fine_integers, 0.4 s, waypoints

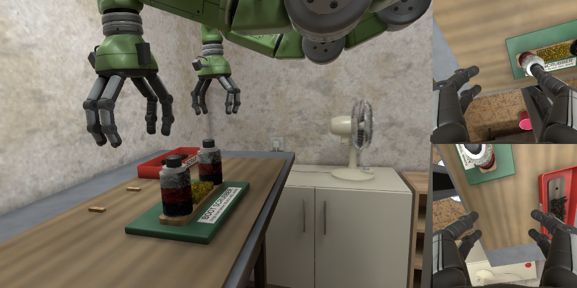R 446 -197 210, 0 1 -100, 98 -20 0, 85, tips 18 -50 147, 18 51 147, -18 50 147, -18 -50 147. L 443 202 206, 0 0 -100, -27 -96 0, 85, tips 19 51 146, 18 -50 147, -18 -50 147, -18 50 147. Base. Camera 151 604 267, 34 -92 -18, -94 -34 -6
44566,-19744,21031,-24261,-19781,-97,8495,1837,-5026,14653,1842,5069,14666,-1842,5017,14664,-1842,-5031,14681,44263,20179,20630,31086,-4292,-48,8488,1870,5079,14606,1842,-5009,14658,-1842,-5012,14650,-1842,5029,14663,0,0,0

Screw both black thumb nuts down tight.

44810,-20974,21197,-24310,-19824,-28,8485,1837,-5002,14655,1842,5017,14710,-1842,5039,14691,-1842,-5042,14709,44685,21053,20877,31145,-4309,-17,8584,1875,5098,14604,1842,-5104,14640,-1842,-5006,14718,-1842,4987,14719,-6,15,1
